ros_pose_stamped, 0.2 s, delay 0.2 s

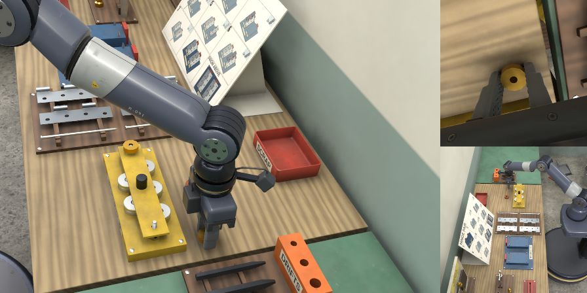R 603 -313 14, 0 0 -100, 0 -100 0, 28. Base. Camera 367 -879 719, 30 71 -64, 95 -31 10
pose: {position: {x: 0.6027, y: -0.3133, z: 0.0140}, orientation: {x: -1.000, y: -0.001, z: 0.001, w: 0.001}}
gripper: {position: 0.0282}
base: {forward: 0.0000, left: 0.0000, turn_left: 0.000}

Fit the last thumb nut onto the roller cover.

pose: {position: {x: 0.6026, y: -0.3130, z: 0.0422}, orientation: {x: -0.974, y: -0.227, z: 0.003, w: 0.001}}
gripper: {position: 0.0000}
